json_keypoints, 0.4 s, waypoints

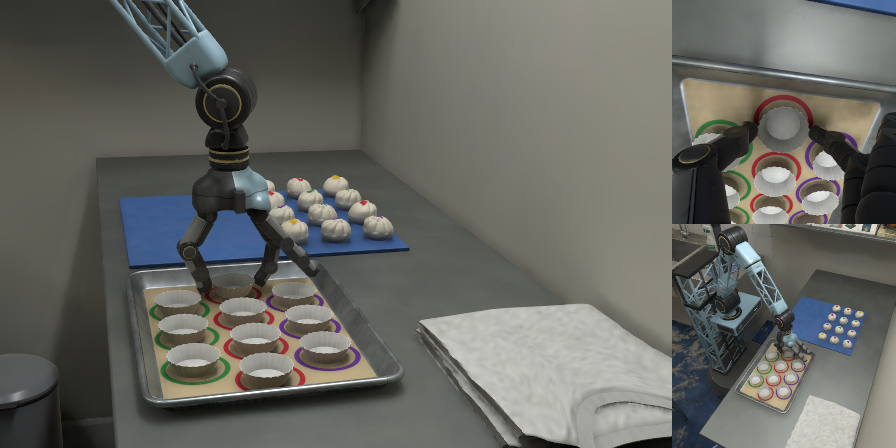R 569 -132 34, 3 0 -100, 100 8 3, 66, tips 0 -46 176, 30 121 160, 0 43 178, -30 118 163. Base. Camera 367 -1397 523, 26 92 -30, 96 -27 3
{"arm": {"points": [565.6, -132.6, 153.5, 526.2, -135.7, 32.4, 611.7, -128.8, 34.8], "thumb": [0.0, -46.4, 176.1], "index": [30.3, 121.5, 160.0], "middle": [0.0, 42.7, 177.9], "ring": [-30.3, 118.0, 162.9]}, "base": [0.0, 0.0, 0.000]}

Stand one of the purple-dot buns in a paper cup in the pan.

{"arm": {"points": [581.2, -117.9, 206.6, 541.5, -120.7, 85.4, 628.0, -114.4, 87.9], "thumb": [0.0, -45.6, 176.1], "index": [30.3, 124.4, 157.0], "middle": [0.0, 42.3, 177.9], "ring": [-30.3, 125.1, 156.9]}, "base": [-0.1, 0.0, 0.000]}
